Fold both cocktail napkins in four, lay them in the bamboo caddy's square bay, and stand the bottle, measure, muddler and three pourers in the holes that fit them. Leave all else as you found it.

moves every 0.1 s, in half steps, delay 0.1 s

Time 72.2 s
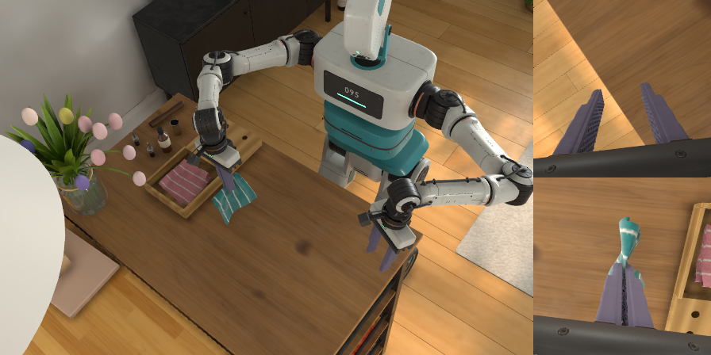C553 R444815475507600493426510567002e441770552 L546825417484598493456500590051e627778440

hold
R500500500
hold
hold
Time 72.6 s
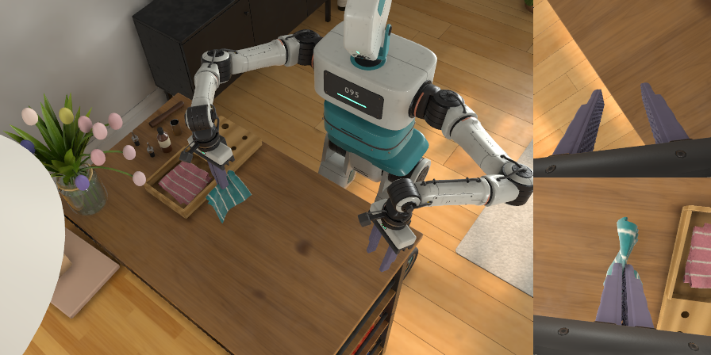C553 R442815476507600494426509567002e441770552 L546825417484598493456500590051e627778440

hold
hold
hold
hold
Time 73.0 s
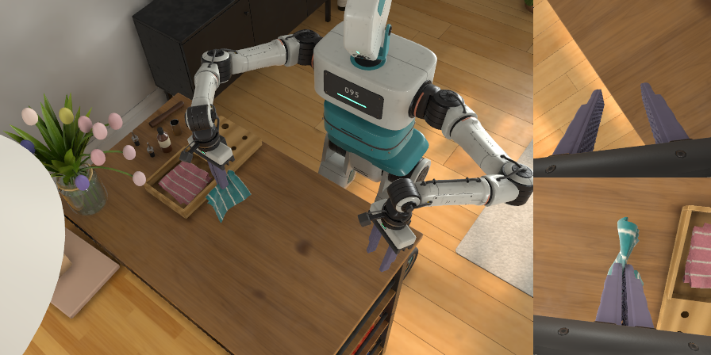C553 R442815476507600494426509567002e441770552 L546825417484598493456500590051e627778440

hold
hold
hold
hold
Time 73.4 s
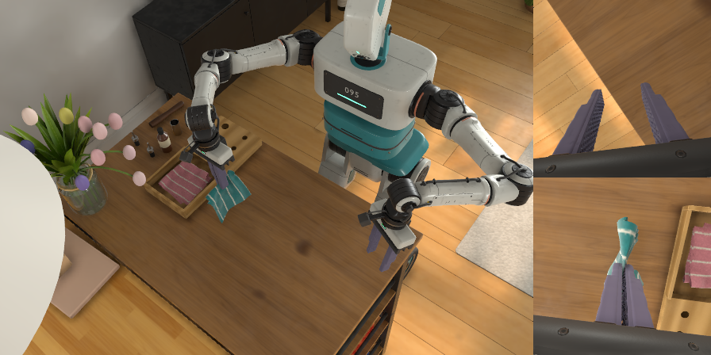C553 R442815476507600494426509567002e441770552 L546825417484598493456500590051e627778440

hold
hold
hold
hold
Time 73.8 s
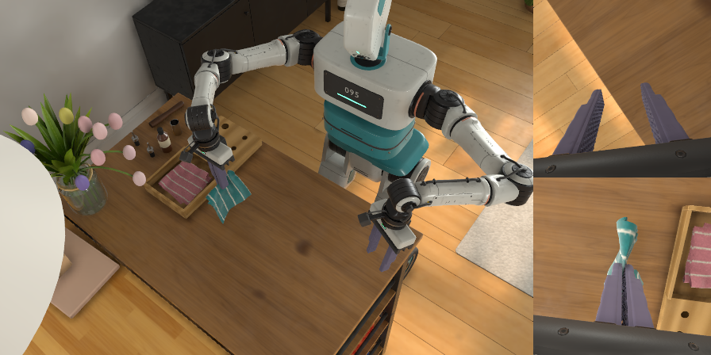C553 R442815476507600494426509567002e441770552 L546825417484598493456500590051e627778440

hold
hold
hold
hold
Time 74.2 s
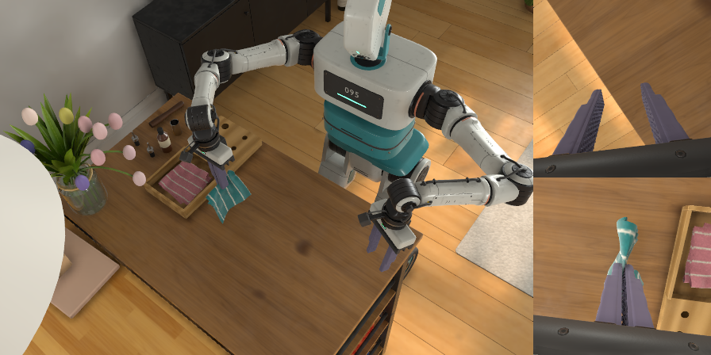C553 R442815476507600494426509567002e441770552 L546825417484598493456500590051e627778440

hold
R484510511498500499500e491500518
R468522525498500496500
R454532538495500492500
R447536545494500494500
